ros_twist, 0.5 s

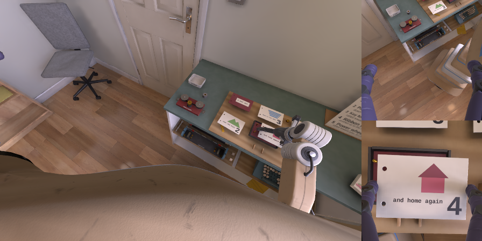R 367 -411 78, 36 -16 -92, -39 -92 1, 126, tips 0 -70 147, 0 72 147. L 175 328 524, 40 -51 -76, -80 -60 -2, 126, tips 0 75 146, 0 -74 147. Base. Head 8 62. Camera 76 10 668, 46 7 -88, 15 -99 0

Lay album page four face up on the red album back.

right_twist: {linear: {x: 0.009, y: 0.012, z: -0.007}, angular: {x: 0.00, y: 0.00, z: 0.01}}
right_gripper: {position: 0.111}
right_thumb: {thumb_x: 0.000, thumb_y: 0.000, thumb_z: 0.000}
right_index: {index_x: 0.000, index_y: 0.000, index_z: 0.000}
left_twist: {linear: {x: 0.000, y: 0.000, z: 0.000}, angular: {x: 0.00, y: 0.00, z: 0.00}}
left_gripper: {position: 0.126}
left_thumb: {thumb_x: 0.000, thumb_y: 0.000, thumb_z: 0.000}
left_index: {index_x: 0.000, index_y: 0.000, index_z: 0.000}
cmd_vel: {linear: {x: 0.000, y: 0.000}, angular: {z: 0.000}}
head: {pan: 0.00, tilt: 0.00}
